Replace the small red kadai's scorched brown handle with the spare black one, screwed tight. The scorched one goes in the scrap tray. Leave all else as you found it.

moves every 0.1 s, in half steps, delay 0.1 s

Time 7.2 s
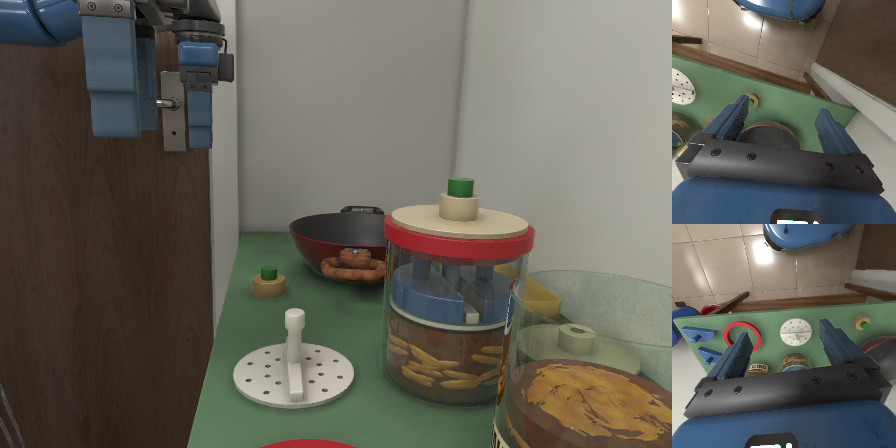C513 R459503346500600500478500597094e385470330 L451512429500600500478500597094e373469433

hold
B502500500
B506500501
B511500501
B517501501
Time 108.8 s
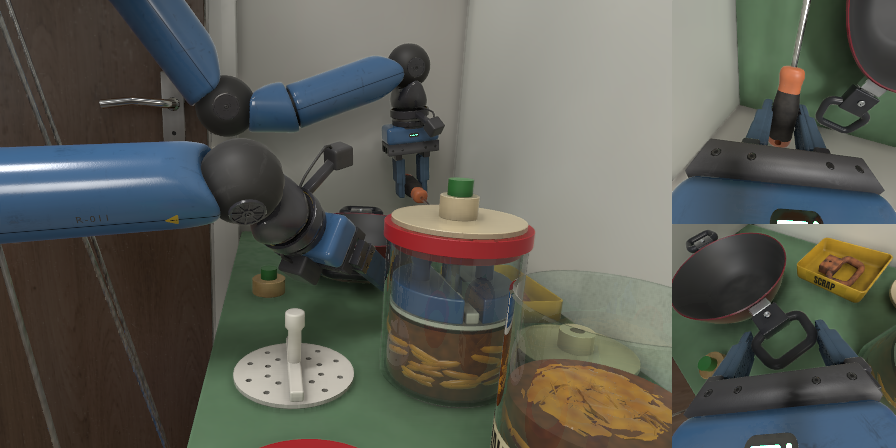C513 R506547397548557567581500441083e402508334 L535532481515597519402517491033e450500456

L484430455522522484500
L484430455522522484500
L484434455522524484500
L484438455524524486500
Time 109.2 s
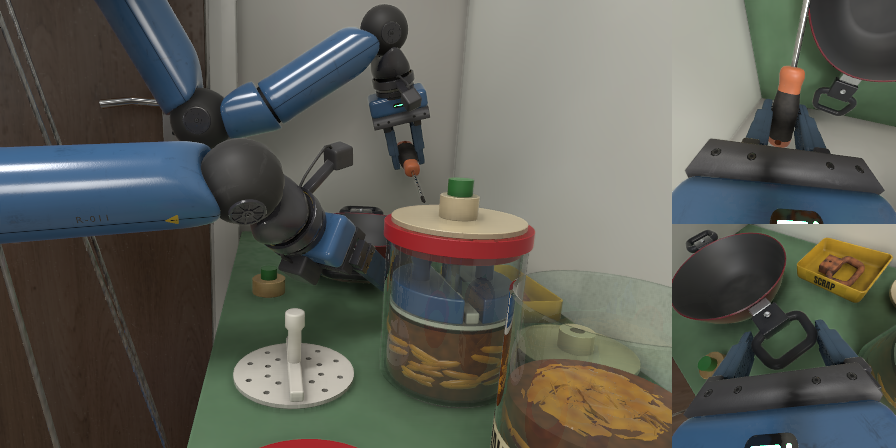C513 R506547397548557567581500441083e402508334 L532519473529591530404528509033e445504450

L484440455524522486500
L486446456522522484500
L484450455522524484500
L486454453523524483500
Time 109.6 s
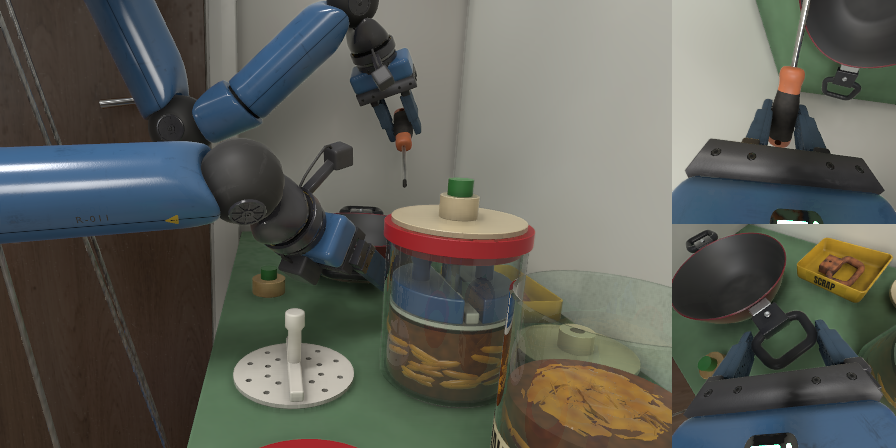C513 R506547397548557567581500441083e402508334 L529506463545580539412535532033e438507445

L486460453523524483500
L484466452522524484500
L484470452522522484500
L484476452522522484500
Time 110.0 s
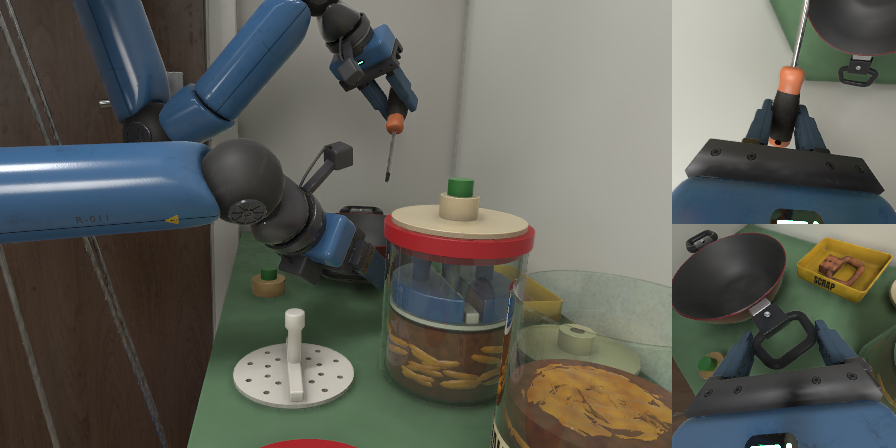C513 R506547397548557566581500441083e402508334 L525496451564564542426537556033e427510441

L485480451522524484500
L484484449523524483500
L482490451523524483500
L482496451522524484500
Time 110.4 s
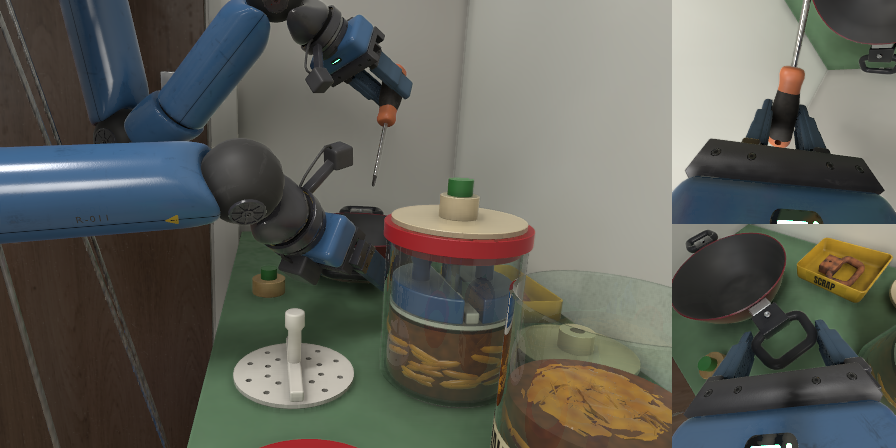C513 R506547397548557567581500441083e402508334 L521492440579547540442533574033e415513442

L484500449522524484500
L482504448523524483500
L482508448523524483500
L482508448522524484500
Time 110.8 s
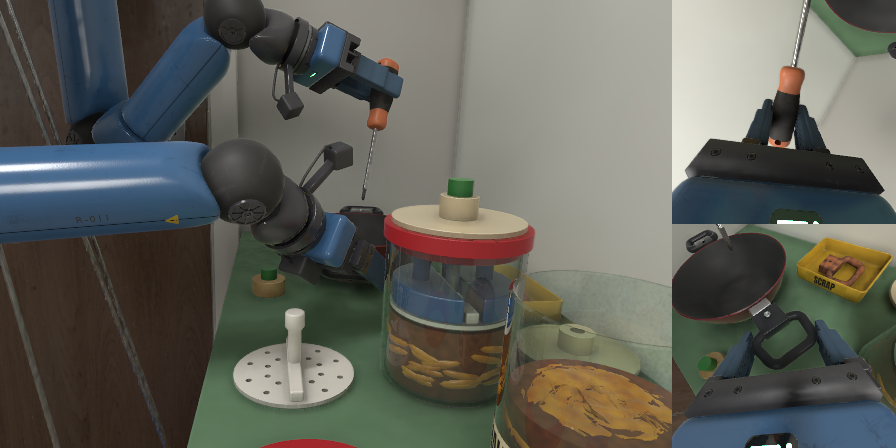C513 R506547397548557567581500441083e402508334 L518492430589533533458526587033e407514446

L482508448522524484500
L480508447522524484500
L480508447522524484500
L480510447522522484500
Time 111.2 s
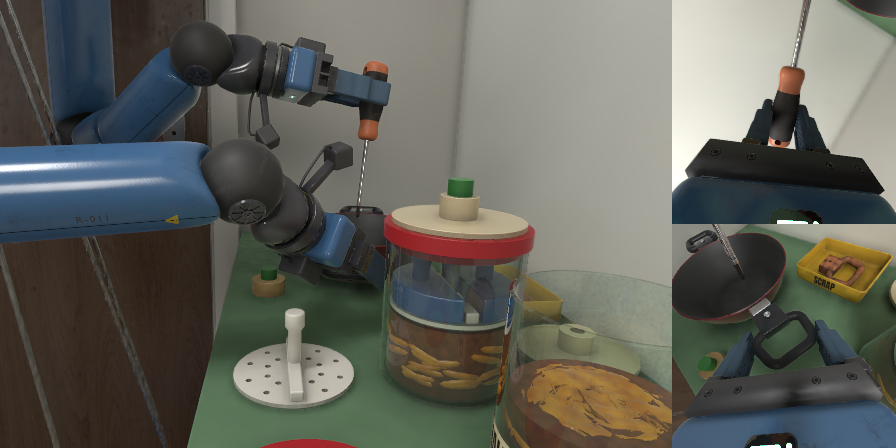C513 R506547397548557567581500441083e402508334 L513494417597515518480512597033e397513454

L482512451521520486500
L488516460515514491500
L493520469505506496500
L498516483
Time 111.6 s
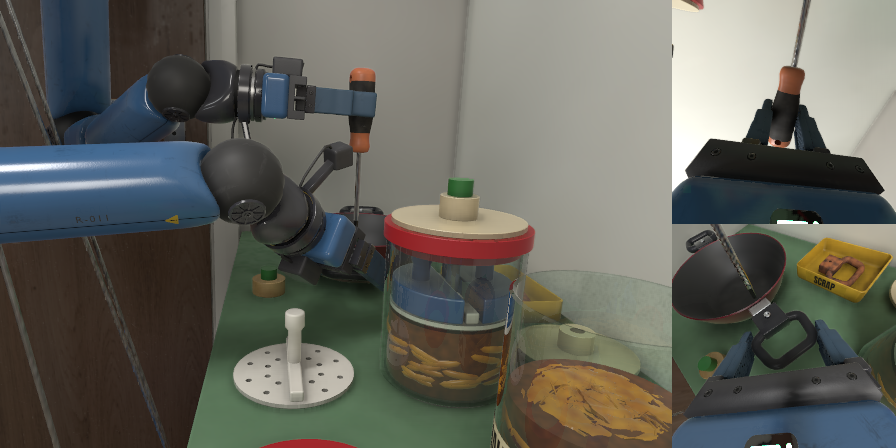C513 R506547397548557566581500441083e402508334 L510497408600505508492500600033e395513456

L501508493
L500502497
hold
hold
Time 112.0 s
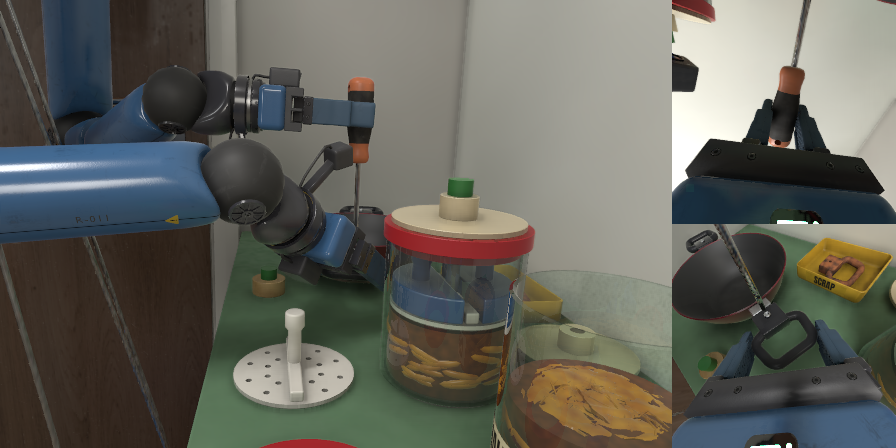C513 R506547397548557567581500441083e402508334 L510499405600505507493500600033e396513456

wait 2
L500504497501502498500
L499510494504502498500
L498510496
L500506500
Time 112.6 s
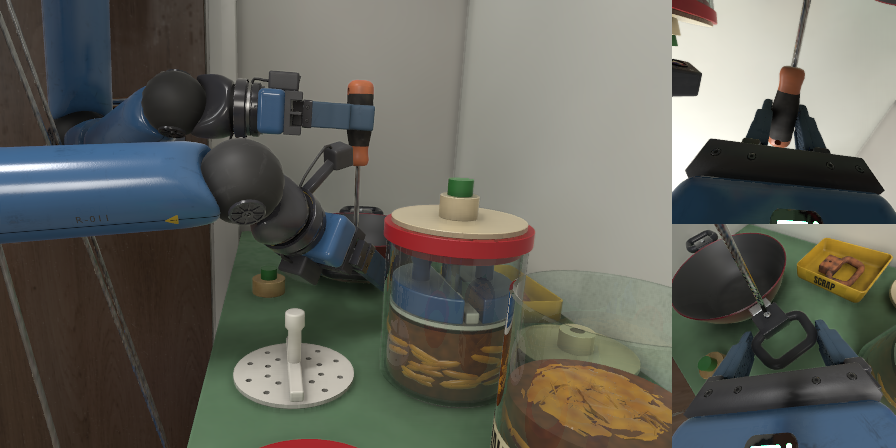C513 R506547397548557567581500441083e402508334 L509501404600504506494499600033e395513456

L502504504
L501504506
L499506504
L499506502
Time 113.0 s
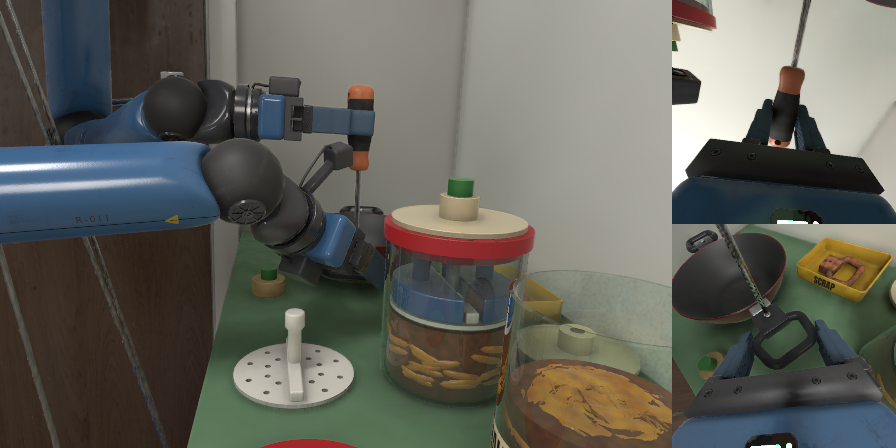C513 R506547397548557567581500441083e402508334 L510502405600504506494499600033e395513457

L498508499
L500510497
hold
hold
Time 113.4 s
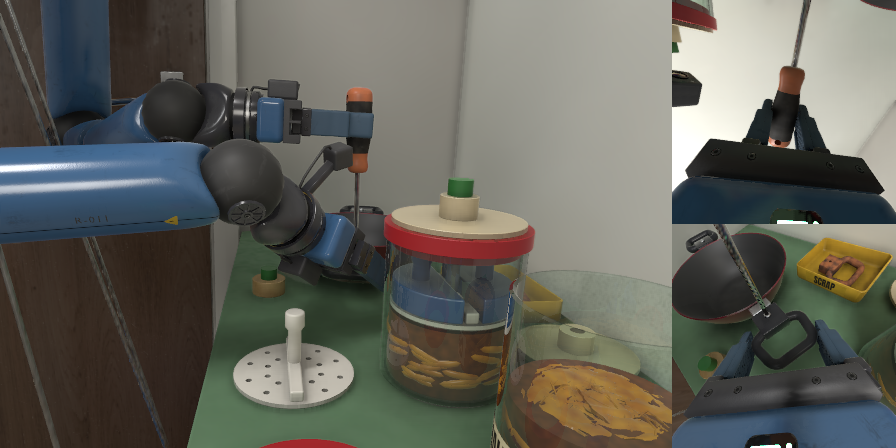C513 R506548397548557567581500441083e402508334 L509502405600503506494499600033e395513457

hold
L503510500499516502500
L502512497499530502500
L500512497500536500500
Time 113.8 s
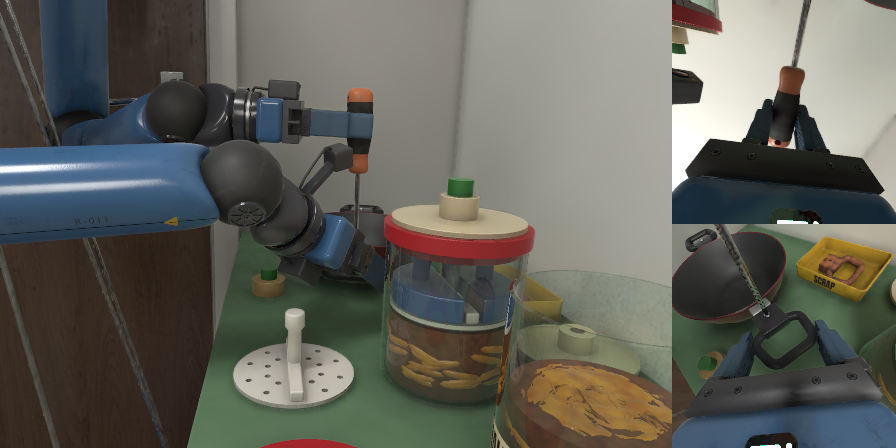C513 R506548397548557567581501441083e402508334 L510502404600503498502499600033e393513458

L500512497502536501500
L500512497500532503500
L500512497500524503500
L498512499500520503500
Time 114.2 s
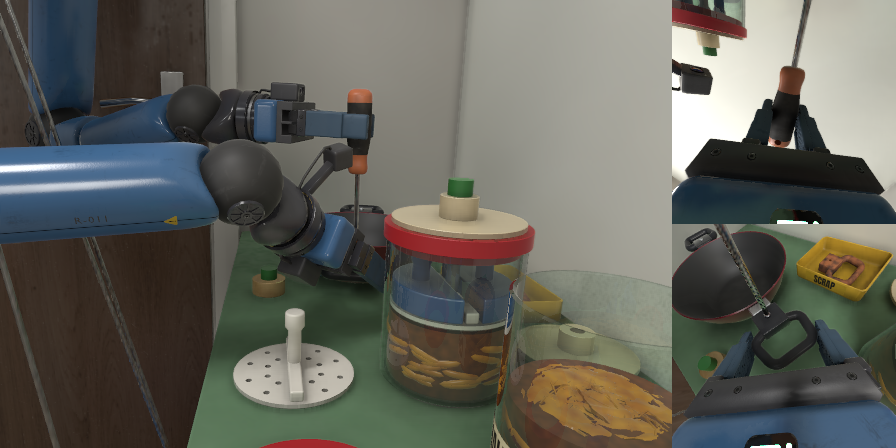C513 R506548397548557566581501441083e402508334 L509502403596503474527499596033e385511459

L498512499500518503500
L500512500500516503500
L500512500503516502500
L498512499502516501500
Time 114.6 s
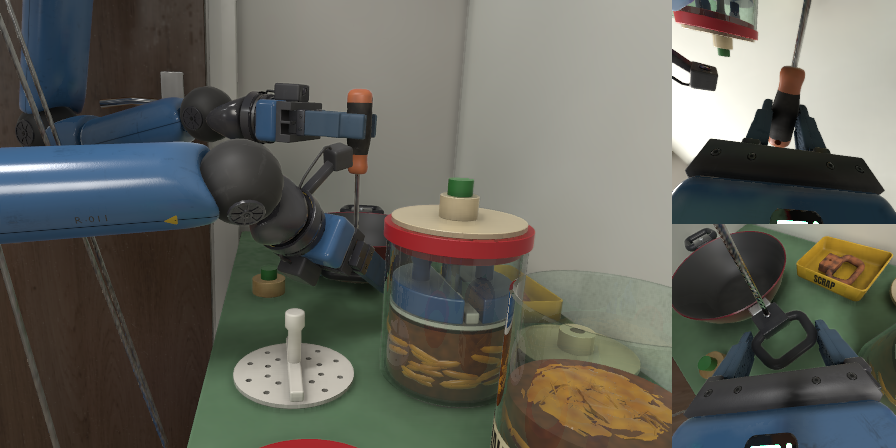C513 R506548397548558566581501441083e402508334 L509502403592503462538499592033e382511457

L500512497503516502500
L500512497503518502500
L500512497503522502500
L498512496503530502500
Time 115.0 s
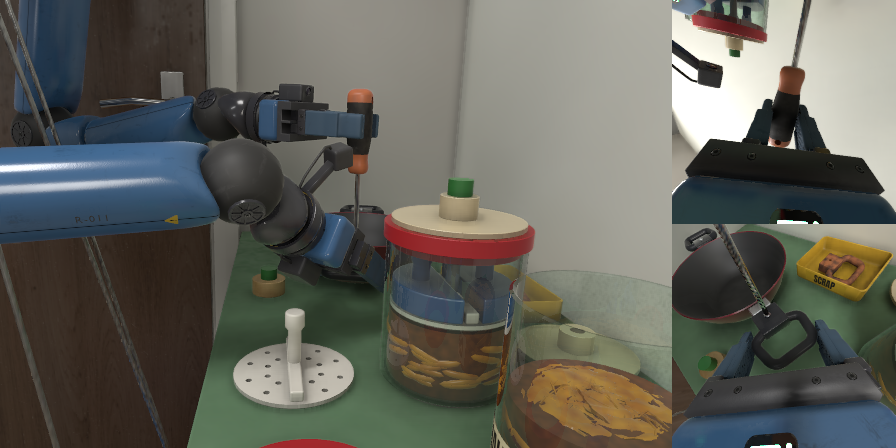C513 R506548397548558566581500441083e402508334 L509502403586503449551500586033e382511454

L496512495504538501500
L495510494503540500500
L495510496503540500500
L495510496503540500500
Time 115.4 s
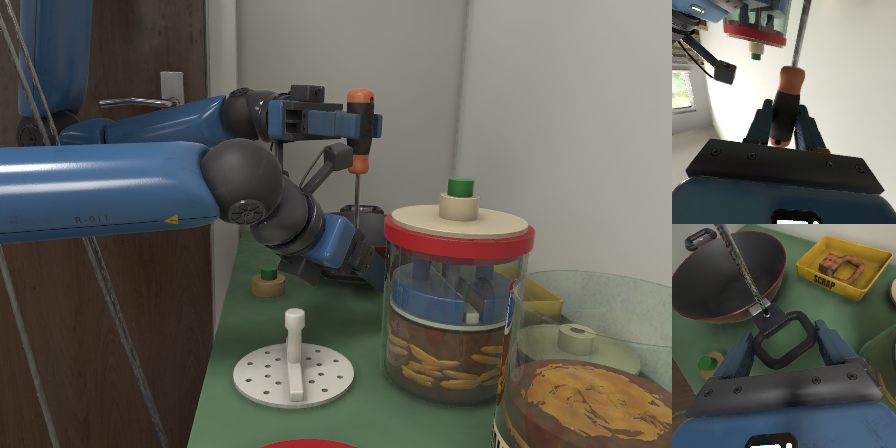C513 R506548397548558566581501441083e402508334 L509502402569503428572499569033e389513449

L495510496503540500500
L495510496503540500500
L495510496503540500500
L494510498503540500500
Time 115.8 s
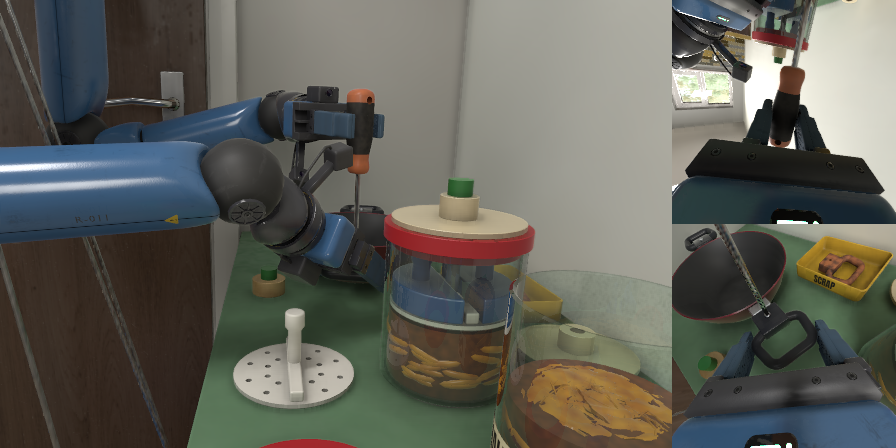C513 R506548397548558566581501441083e402508334 L508502402546503411589499546033e402514448

L496510499503540500500
L496510499503540500500
L494510498503540500500
L494510498503542500500
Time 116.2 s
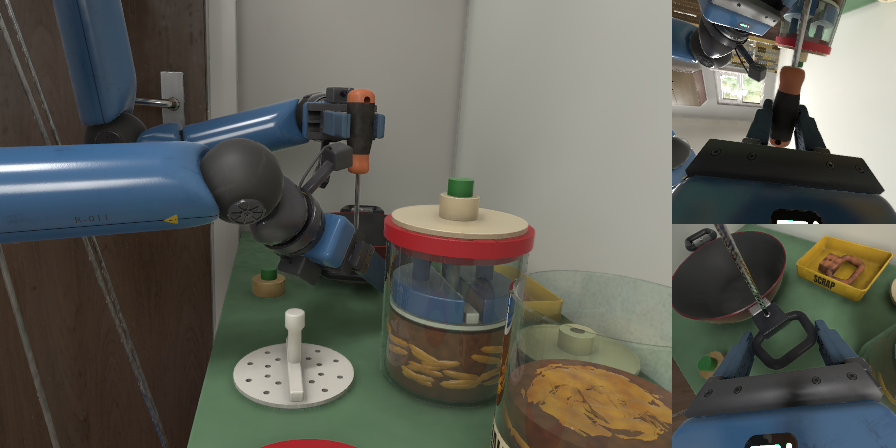C513 R506548397548558566581501441083e402508334 L507502402524502403597499524033e413513449

L496510499503542500500
L496510499503542500500
L493510499504542498500
L493510499504542498500
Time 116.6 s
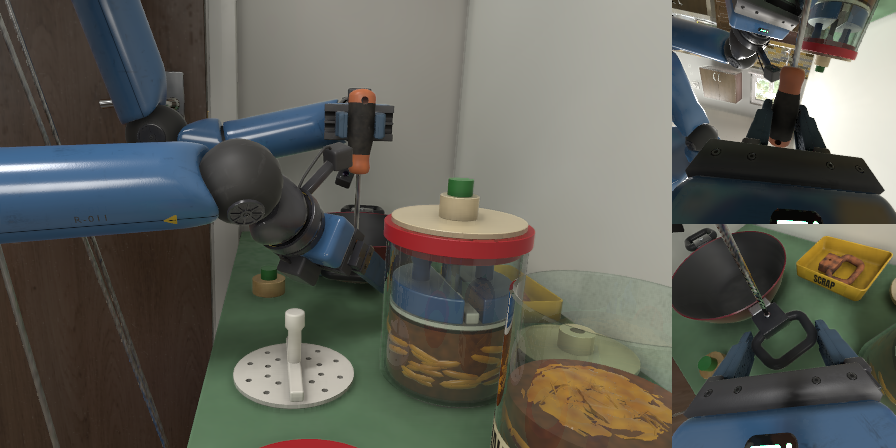C513 R506548397548558566581501441083e402508334 L506502401495502400600499495033e428510451

L494510501503538500500
L496510502503530500500
L497510500502520497500
L497510500502512497500
